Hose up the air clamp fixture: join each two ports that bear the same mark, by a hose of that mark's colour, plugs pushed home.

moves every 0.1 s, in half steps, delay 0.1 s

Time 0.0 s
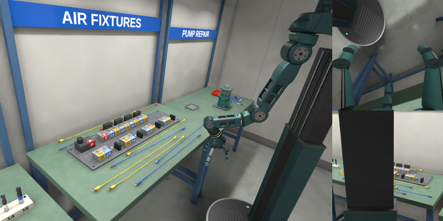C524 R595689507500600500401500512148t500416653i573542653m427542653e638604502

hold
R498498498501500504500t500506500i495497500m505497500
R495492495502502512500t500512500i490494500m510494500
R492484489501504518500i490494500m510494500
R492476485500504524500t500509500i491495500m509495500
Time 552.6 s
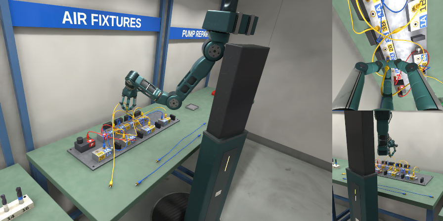C524 R453641548488599506509507401006t500489651i508505650m489507651e524607522

R486586512
R493564505500500502500
R494540503
R496520503m535480468
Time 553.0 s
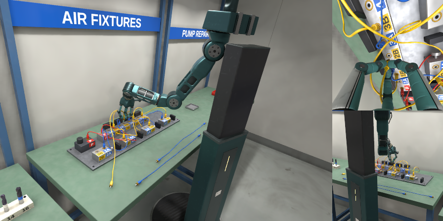C524 R450657551486599507506508400006t500489651i508505650m489507651e524607523

R498508500t500523486i473485478m530483476
R500502500t500520488i476486482m527484480
hold
Ri476486481
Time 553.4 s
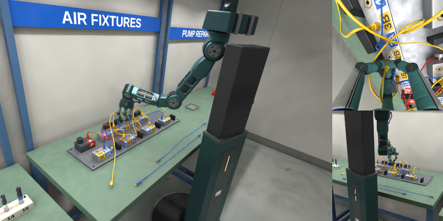C524 R449659551486599507506508400006t500489651i508505650m488507652e524607523

hold
hold
R506504501498488512500
R512508500498480525500
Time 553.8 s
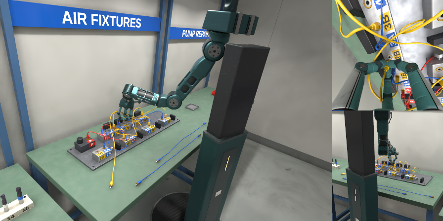C524 R449659551485599507506508401006t500489651i508505650m488507652e524607523

R512508500499484520500t500522486i474485479m529483477
R506506499t500520487i476486481m527484479
R500506500
R498508500
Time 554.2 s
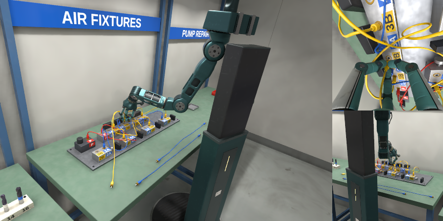C524 R451660551473596504515508401006t500488651i508505650m488507652e534612523

R498506500
R500506500
R502506500
R502506500
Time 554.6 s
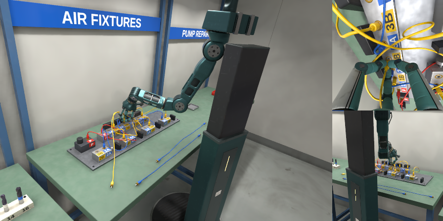C524 R450661551474596504515508401006t500488651i508505650m488507651e534612523

R500508500t500522486i474485479m529483477
Rt500525484i471483475m532482473
R500506500t500527482i468482471m535480469
Rt500529480i467481469m536479467
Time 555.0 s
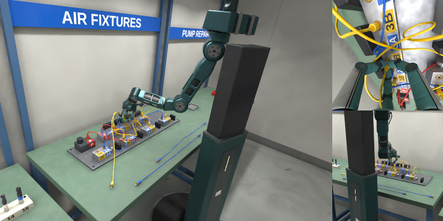C524 R450662551473596504515508401006t500489651i508505650m488507651e534612523

hold
hold
R500504500497500496500
R500504500495498493500
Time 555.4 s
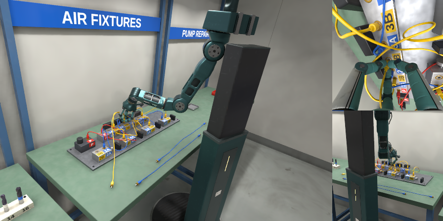C524 R450662551473596504515508401005t500489651i508504650m489507651e534612523

R498504500495498491500
R498504500495498491500
R500506498
R502508498
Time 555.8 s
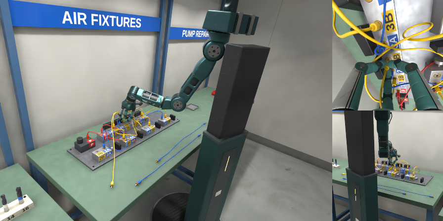C524 R450662551479598501516504401005t500489651i508504650m489507651e531610524

hold
hold
R502514498
R502518498
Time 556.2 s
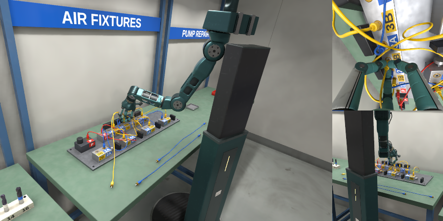C524 R450662551478598501516504401005t500489651i507504650m489507651e530610524

R502522498
R502526498
R502530498
R502532498
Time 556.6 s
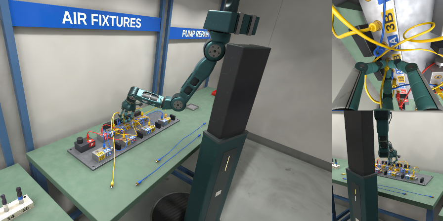C524 R450663551478598501516505401005t500489651i507504650m489507651e530610524

R502526498
R502528498
hold
hold
hold
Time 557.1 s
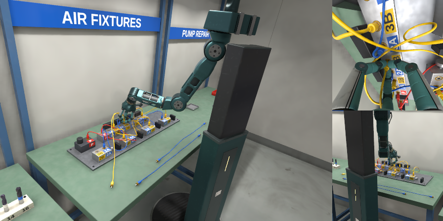C524 R450664551477597501516505401005t500489650i507504650m489507651e531610524

R500526498
R500518498
R500510498
R500504498
R500500498
R502500498
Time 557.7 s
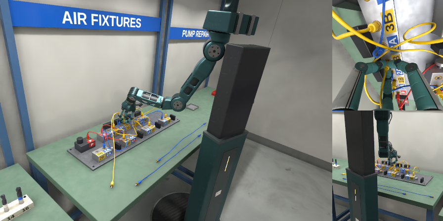C524 R450664551479598501516504401005t500489650i508504650m489507651e531610524

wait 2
Rt500528481i468482470m535480468
R504500499t500521487i476486480m528484478
Rt500505497i493496495m511494493
R506496499t500495501i506504502m498501500
R506478499t500490502i511507503m493504501
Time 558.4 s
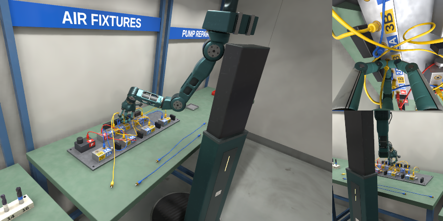C524 R450664551479598500516504401007t500487651i508505650m488507652e531610524

R506456499t500490502i513507503m492504501
R512426496i508505502m493504501
R521404491t500498500i503502500m498501500
R528384482i499500500
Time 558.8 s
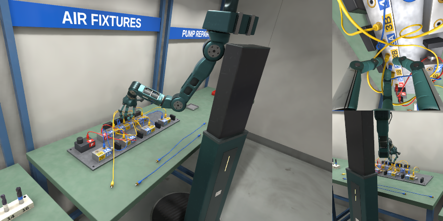C524 R452652550479598500516504401029t500477653i520511653m480511653e531611524

R531376477498502500500t500501500
R542390496494518511500t500501500
R556420522487536522500
R570456548480552531500
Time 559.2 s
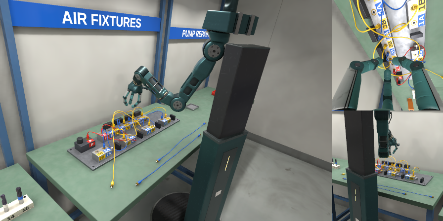C524 R460629548473596500508502400027t500478653i519511653m481511652e530610523

R576484566477560538500
R578502575476564540500
R580510575478566540500
R579512573478568540500
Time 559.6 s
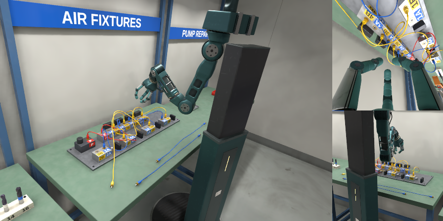C524 R475626562448585501468481407026t500479653i519511653m481511652e544615526

R581514571479566537500
R583516571479566537500
R583518571480568539500
R585518566480568539500
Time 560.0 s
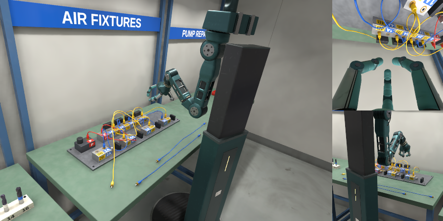C524 R491628578430569518438455436026t500479653i518511653m481511652e561617522

R586518564479568537500
R586520560479568537500
R585522558480568539500
R589522556480568539500
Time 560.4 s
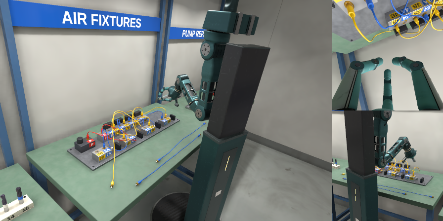C524 R509632592428554544433429477026t500479653i518511653m481511652e568617513

R590522551480566539500
R590526545480566541500
R591530539482566541500
R592532533482566541500
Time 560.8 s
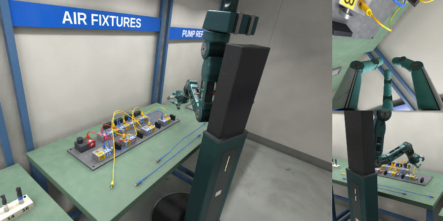C524 R528636603441542568457411517026t500479653i518511653m481511652e567616506

R591532527482564543500
R590534521484566543500
R587534514484566543500
R586534506486566542500
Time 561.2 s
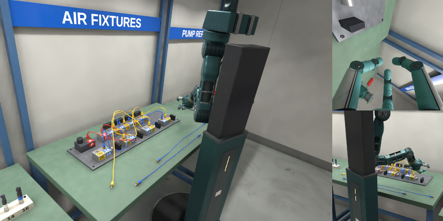C524 R547643609466538586499408540026t500479653i518511653m481511652e563616502

R585534498488566544500
R583534490490568544500
R579532484492568542500
R574534479492568540500
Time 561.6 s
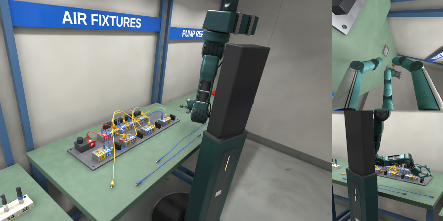C524 R566650609497539592547419536026t500479653i518511653m481511652e559615499

R571534475494568539500
R569536472496568541500
R564536468498570541500
R554540468497568537500
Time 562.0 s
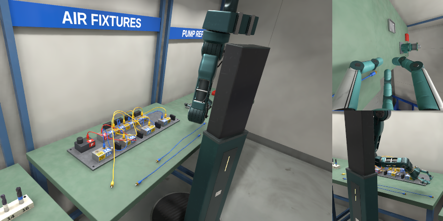C524 R582658604528547584579440507026t500479653i518511653m481511652e555614496

R544542467498560531500
R533546475501546522500
R522548487502530514500
R512542500501514506500
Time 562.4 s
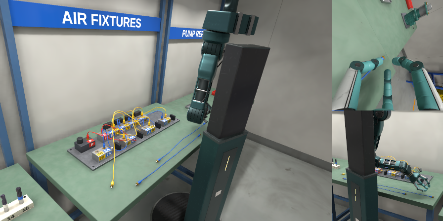C524 R591667597548555568587457475026t500479653i518511653m481511652e553613494

R507532505500504502500
R503518506
R502508502500500500500
R500502500
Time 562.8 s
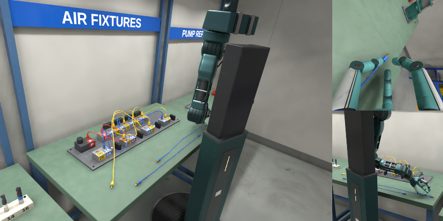C524 R592673598549556567586458471026t500479653i518511653m481511652e554614496

R500500500
hold
hold
R511510517
R520518529500498500500
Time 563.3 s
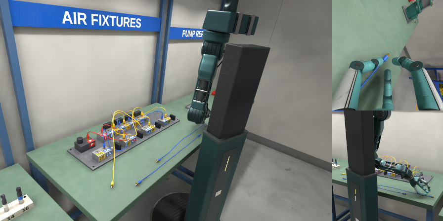C524 R592673598549556567586458471026t500479653i518511653m481511652e554614497

R523524531
R517522522
R510516513
R505508503t500503500i497498500m502499500
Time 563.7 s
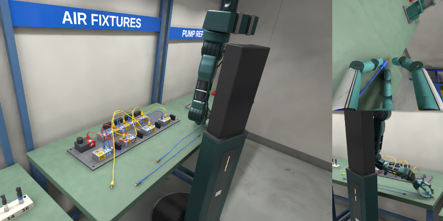C524 R596678604549556567586458472026t500479653i518511653m481511652e557616504

R500506500t500504500i495497499m504498500
Rt500504500
R498506498t500504501i495497500m503498501
Rt500503500m503498500
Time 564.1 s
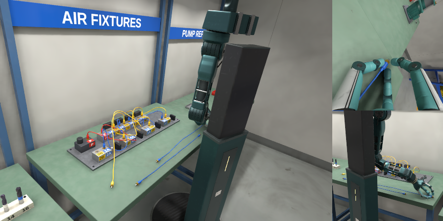C524 R597678604549556567586458472018t500483652i515509652m484509652e557616505

Rt500499500i499500500m499500500
Rt500502498i497498497m503498498
Rt500505497i493496495m507496496
Rt500507497i491495495m509495495
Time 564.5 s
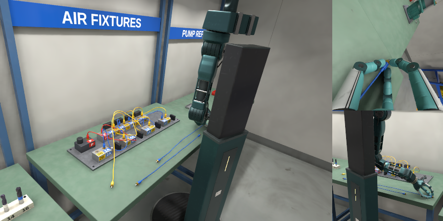C524 R597679604549556567586458472013t500485652i512507652m486508652e557616505

R498500498
R500494498t500504499i499500500m505497498
R500482500t500501499i504503502m502499499
R500470502
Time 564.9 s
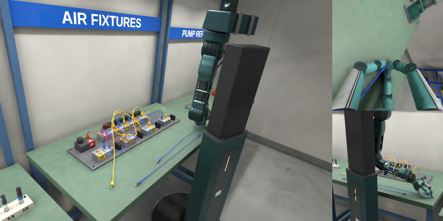C524 R596679604549556567587458472005t500486651i504502648m487507651e557616504

R500464502t500502499
R500464500m503498499
R500472500
R500480500
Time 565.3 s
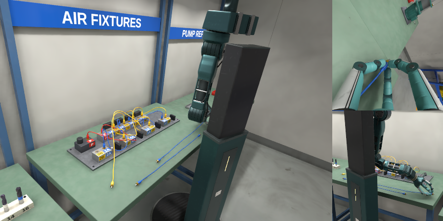C524 R596672604549556567587458472010t500486652i508505650m487508651e556615503

R500490500
hold
hold
R492486501499504504500
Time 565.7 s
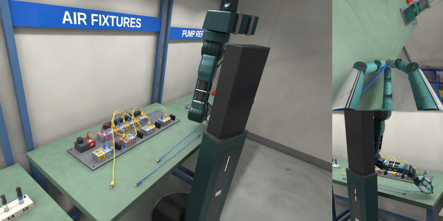C524 R596669604549556567586458472010t500486652i509505650m487508652e556615502

R482470503495508509500
R467462507490514518500
R451464509487520524500
R435464514484526531500
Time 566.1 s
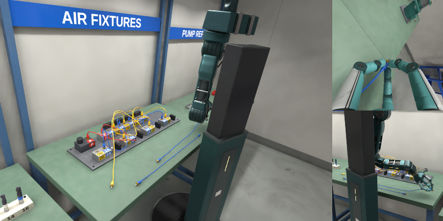C524 R593665604548562562587463469010t500486652i509505650m487508652e557615501

R425462511481532533500
R415460511479538533500t500504499i499499500m504497498
R404464510479542535500t500504498i498499499m505496497
R392470508479548535500t500505498i497498499m506496497
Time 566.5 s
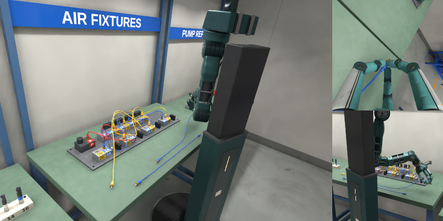C524 R578657606545579543585477454010t500486652i509505650m487508652e563617508

R383478505477552536500t500506497i496498498m508495496
R381500501476550532500t500506497i496498498m508494495
R391526498480542527500t500507497i497498498m509494495
R422550495486528518500i497498499
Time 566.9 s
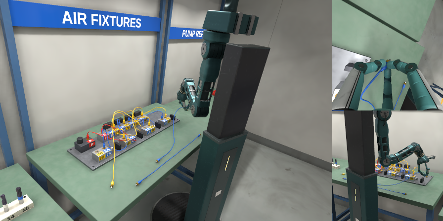C524 R554653606534593515569486429006t500486651i505503648m488507651e563617524

R459560494494514511500i498499499
R483552494
R492536497
R496520499500500502500t500504498i502501501m505496497
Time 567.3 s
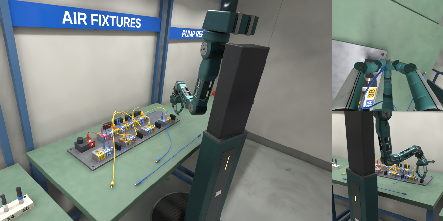C524 R543664605528596504561486422004t500487652i503502647m488507651e561617528

Rt500502499i505503503m502498499
R500502500m502498499
Rm503498499
Rm503497499
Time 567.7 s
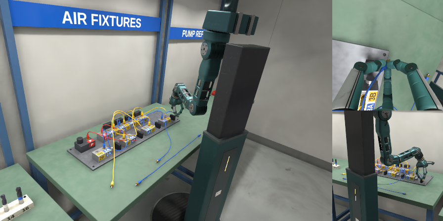C524 R542667605527596504561486422008t500486652i507504649m487508652e561617527

hold
hold
R496502501m503497498
R492504499m503497498
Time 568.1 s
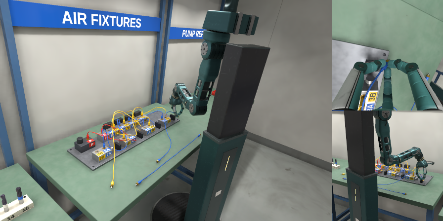C524 R542667605527596505561487422009t500486652i508505650m487508652e561617527

R492506499m503497498
R493506497t500502500m502498499
R493508497
R492510497
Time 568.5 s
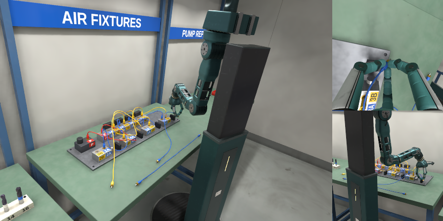C524 R541667605527596505561487421008t500486652i508505650m487507651e561617527

R492512497i501501500m502498499
Ri501501501m501498500
R495504497m500499500
Rt500502499i498499499
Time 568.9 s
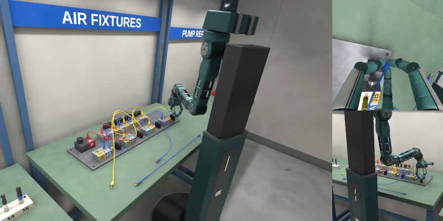C524 R540669605527596505561487422011t500486653i511506651m488507651e561617527

hold
Rt500501499
hold
hold
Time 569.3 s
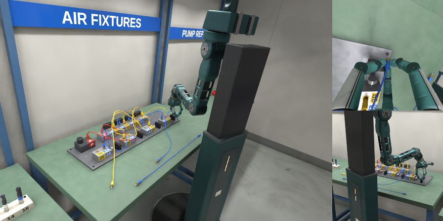C524 R540669604527596505561487422011t500486652i512507652m488507652e561617527

Rt500508496i486491491m509495495
Rt500519489i474484480m522488485
Rt501528481i464479466m533482472
Rt501529480i464479464m533482471
